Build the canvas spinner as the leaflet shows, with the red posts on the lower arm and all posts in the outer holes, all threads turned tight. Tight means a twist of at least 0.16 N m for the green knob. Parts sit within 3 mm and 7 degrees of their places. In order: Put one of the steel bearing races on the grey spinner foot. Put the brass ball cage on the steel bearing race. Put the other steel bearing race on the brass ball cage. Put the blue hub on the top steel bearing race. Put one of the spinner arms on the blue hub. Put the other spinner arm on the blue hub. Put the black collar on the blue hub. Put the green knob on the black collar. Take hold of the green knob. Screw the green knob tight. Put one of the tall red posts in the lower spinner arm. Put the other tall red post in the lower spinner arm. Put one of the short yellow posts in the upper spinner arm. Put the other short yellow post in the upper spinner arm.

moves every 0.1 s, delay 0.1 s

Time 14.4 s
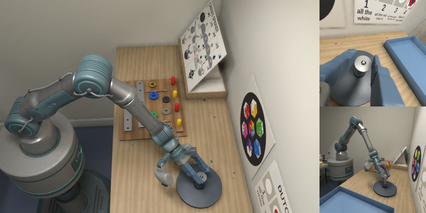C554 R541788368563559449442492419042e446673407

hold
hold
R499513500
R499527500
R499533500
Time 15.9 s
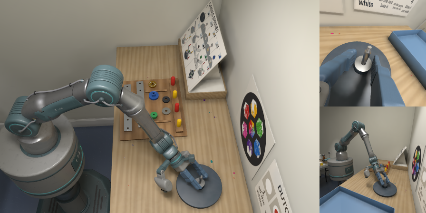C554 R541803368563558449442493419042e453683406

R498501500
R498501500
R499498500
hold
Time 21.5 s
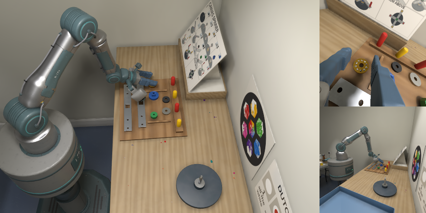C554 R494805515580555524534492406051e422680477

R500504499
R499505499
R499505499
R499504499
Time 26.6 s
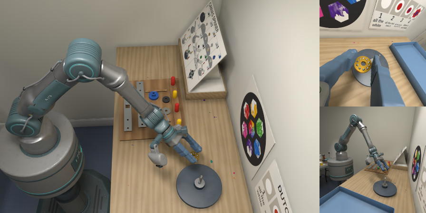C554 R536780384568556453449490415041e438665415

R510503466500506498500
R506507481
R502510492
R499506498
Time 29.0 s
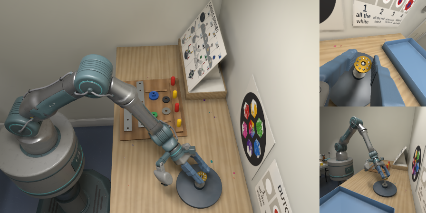C554 R542787368565555447441492420041e446674407

R499501500
R499501500
R499501500
R499498500
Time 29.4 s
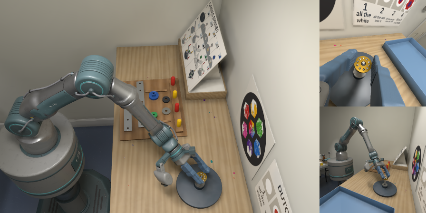C554 R542788368565555447441492420041e446674407

hold
hold
hold
hold
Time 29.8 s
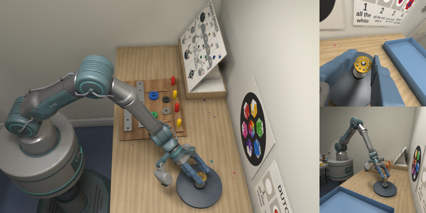C554 R542788368565555447441492420041e446674407

hold
R498510500
R498522500
R498529500
R498526500
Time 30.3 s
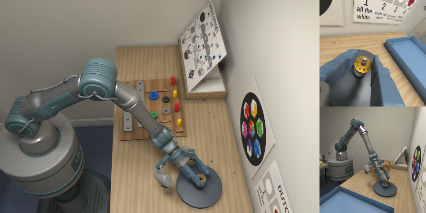C554 R542796368565555447441492420041e450680407

R498518500
R498510500
R498503500
hold
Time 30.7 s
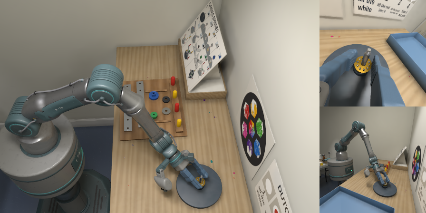C554 R542801368565555447441492420041e453683407

hold
R498500500499500500512
hold
R498500500500500500500
hold
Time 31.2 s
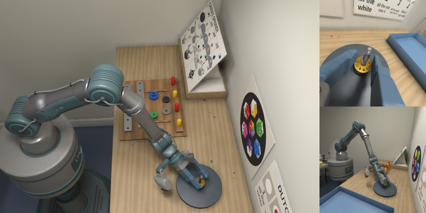C554 R542802368565554447441492420044e454684407

R499498500
hold
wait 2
R498498499
R496496499
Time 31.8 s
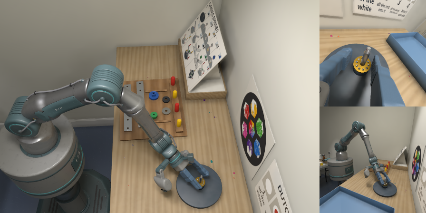C554 R541802368565554447441492420053e453684407

R492489504
R487483512
R481477526500498500500
R476475539500495501500
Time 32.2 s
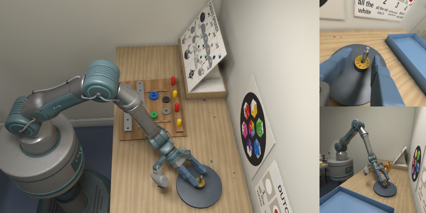C554 R536796373566554448442492419053e449677410

R476480550500493501500
R479489556500493501500
R482496559500492501500
R484499561501491501500
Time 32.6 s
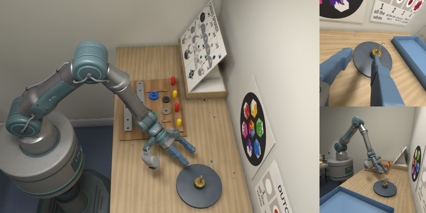C554 R528790393570555454450492414053e443670418

R484500561501491501500
R485501561500491500500
R485502561500491500500
R485502561501491500500
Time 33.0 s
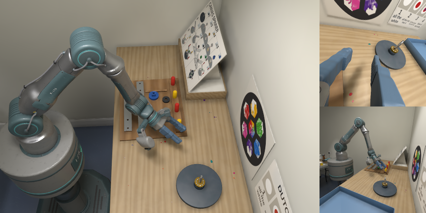C554 R521791420575556464462491408053e438667432

R484501560501490499500
R485501560501490498500
R485503560501490499500
R485507558501490500500
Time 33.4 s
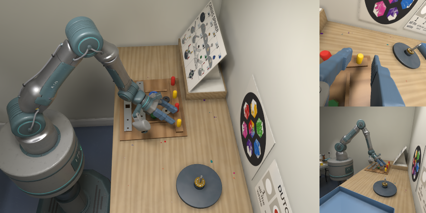C554 R514792450580555477477493403053e432668450

R487517549500491500500
R490525539500493501500
R494525522500496501500
R497519507
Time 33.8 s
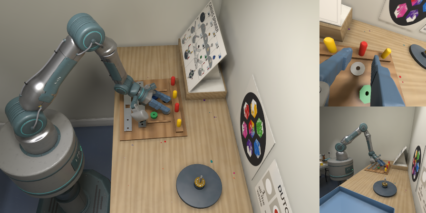C554 R510802468582555484486492401053e433676461

R498510499
R499502498
hold
R499499499
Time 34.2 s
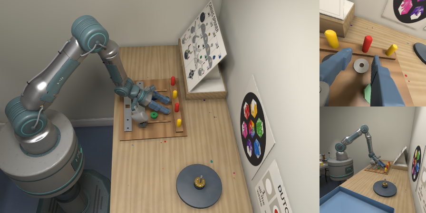C554 R510805468582555485487492401053e434678462

hold
hold
R499498498
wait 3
R500500499
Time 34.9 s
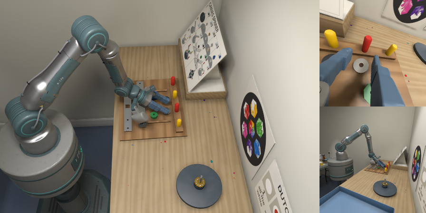C554 R510805468582555485487492401053e434678462

R500502499
R500504499
R500504499
R499504499
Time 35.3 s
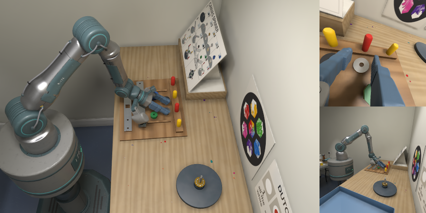C554 R510807468582555485487492401053e435680463

R499504499
R499503499
R499503499
R499502499
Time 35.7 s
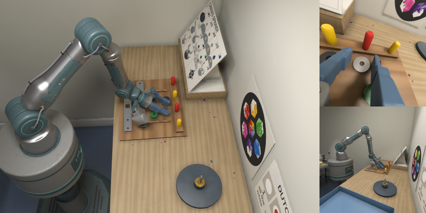C554 R510809468582555485487492401053e436681463

R499502499
R499501499
R499501499
R499501499
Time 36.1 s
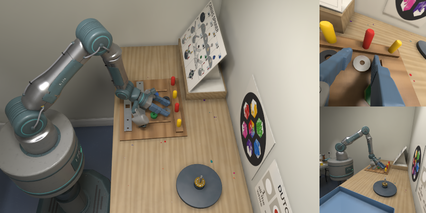C554 R510810468582555485487492401053e437683464

R499499499
hold
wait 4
R499498499500500500460
R499498500500500500460
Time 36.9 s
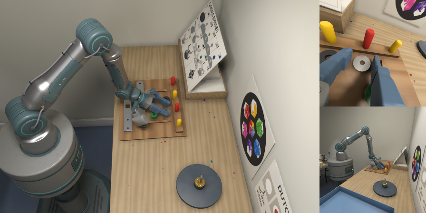C554 R510810468582555485487493401053e437683464

R499498501499500500460
R499499500500500500460
R499499499500500500490
R499498499500500500490
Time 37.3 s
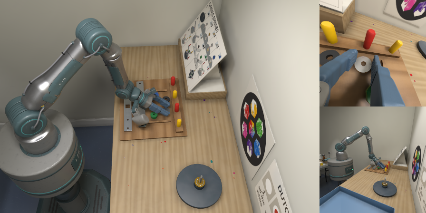C554 R510810468582555485487492401040e437683464

R499498499500500500490
hold
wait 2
R499488499
R500477496
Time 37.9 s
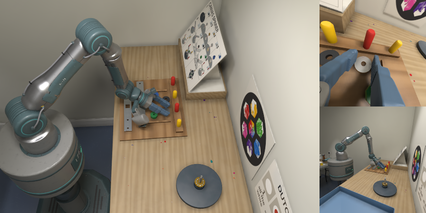C554 R510809468582556484487492401040e437683464

R504466484501502499500
R509462470501505499500
R513467456501507499500
R516475448500509500500
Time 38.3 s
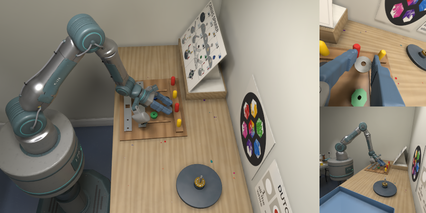C554 R514794456581555480481493402040e432670452

R517482444499510501500
R517486443499510501500
R516487442500509501500
R517487442500509501500
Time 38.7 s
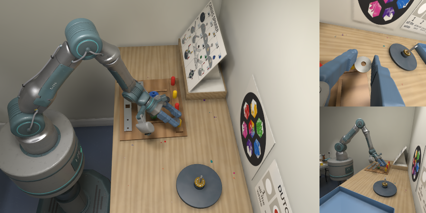C554 R522788432576557469468492406040e434666438

R517487442499509500500
R516487443499509500500
R516486443500508500500
R516487443500508500500
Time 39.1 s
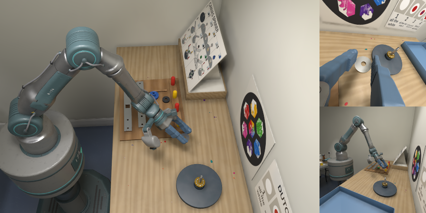C554 R529783410572557460457491410040e436664429

R517487443500508499500
R517488443500508498500
R517490444500507498500
R516493447499507498500
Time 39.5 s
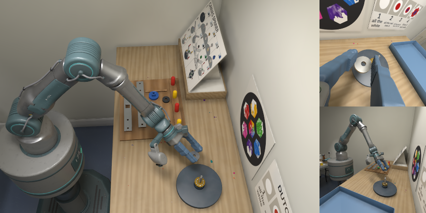C554 R538778381567556452446492416040e438665413

R512500460499505499500
R507506474500504500500
R503510487
R500511496
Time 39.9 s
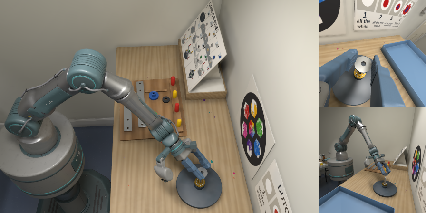C554 R542781368564556447441492420040e442670407

R499506500
hold
hold
hold
R499499500
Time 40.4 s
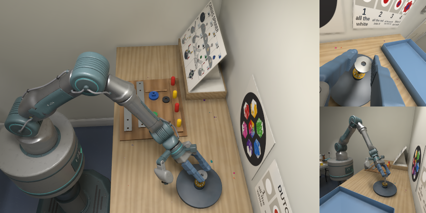C554 R542783368564556447441492420040e443671407

hold
R499500501
R499502502
R499503502
R498504501
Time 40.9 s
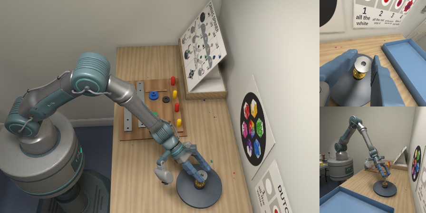C554 R542784368564556447441492420040e444671407

R498504500
R499504500
R499503500
R499503500
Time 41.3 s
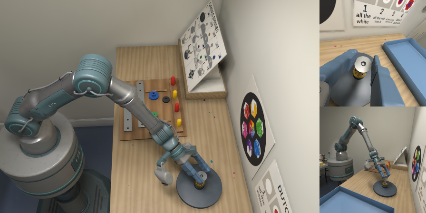C554 R542786368564556447441492420040e445673407

R498502500
R498501501
R499501501
R499501501
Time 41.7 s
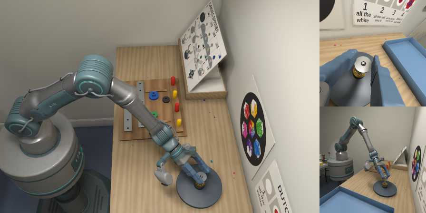C554 R542788368564556447441492420040e446674407

R499500500
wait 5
R498498501
hold
hold
R499509501
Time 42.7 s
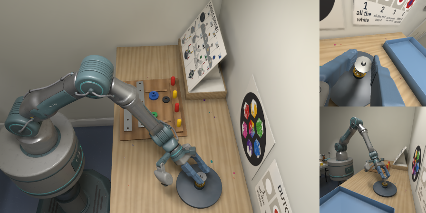C554 R542788368564556447441492420040e446674407

R498519501
R498523500
R498519500
R498513501
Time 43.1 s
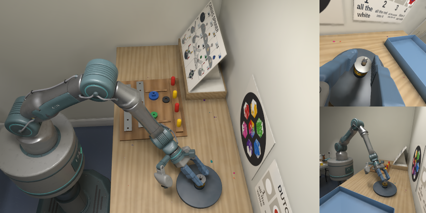C554 R542795368564556447441492420040e450679407

R498507501
R498503500500500500500
hold
hold
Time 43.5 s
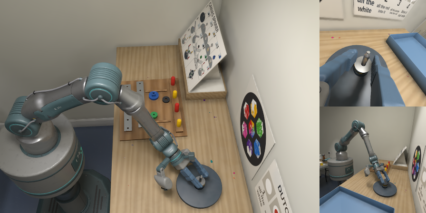C554 R542800368564555447441492420040e452682407

R498498500500500500512
hold
hold
hold
hold
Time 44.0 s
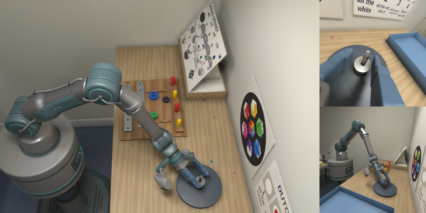C554 R541800368564555447441492420052e452682407

R500499501
hold
hold
hold
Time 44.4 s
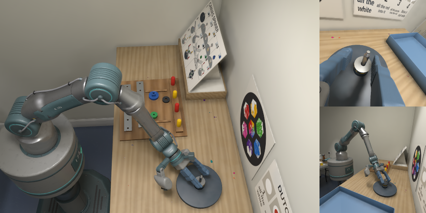C554 R542800368564556447441492420052e452682407

R498498499
R496496499
R492490503
R486485511
R479481526500498501500
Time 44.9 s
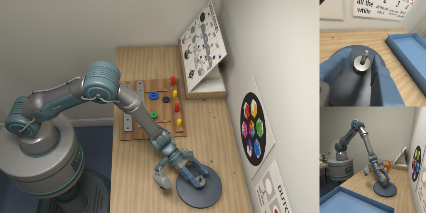C554 R538796370564556447441492420052e450678408

R474479540500495502500
R473483551500493502500
R475491556501492502500
R478497559501491502500
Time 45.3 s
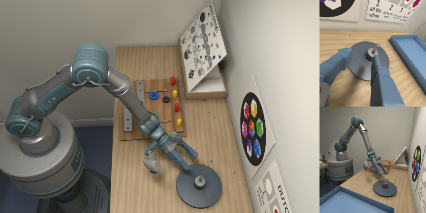C554 R529790387567557453448491415052e443670415

R480500560501491501500
R480500560501491501500
R480501560501490501500
R480501561501490500500
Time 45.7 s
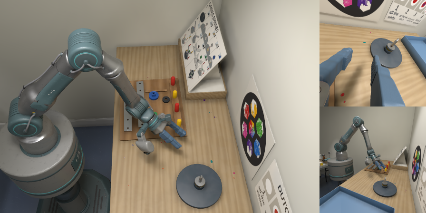C554 R519790417573559464462491408052e436665431

R480500561502490500500
R480500560502489500500
R481500560502489499500
R481501560502489499500
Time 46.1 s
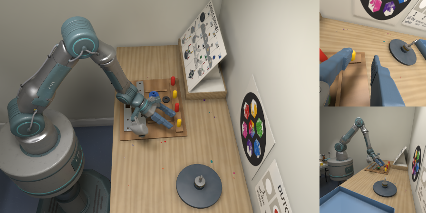C554 R511791440577559476474493404052e431664441

R480501560502489499500
R480500559502489498500
R480500560503489498500
R480501560503489498500
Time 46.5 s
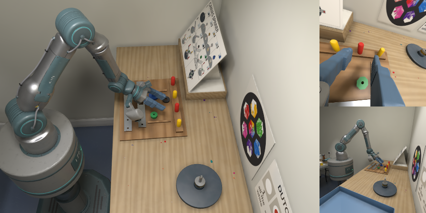C554 R503791467581557489490496401052e425665454

R481503558503490498500
R483508552502491499500
R485512543502492500500
R491514526501495500500
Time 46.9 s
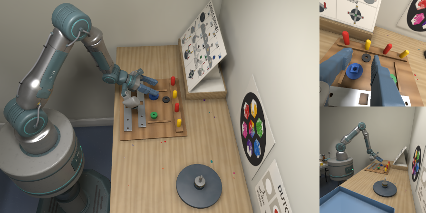C554 R495794491583556503504499400052e420668466

R495514510
R498509502
hold
hold
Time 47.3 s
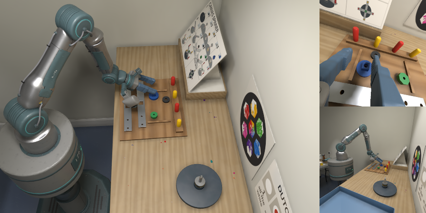C554 R493799496583556505506500400052e420673472

hold
hold
hold
R500499498
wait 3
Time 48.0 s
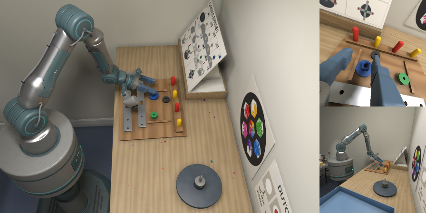C554 R494800496583556505507500400052e420673472

R500508499500495500479
R501516499500491500500
R501516498
R500511499501498500500
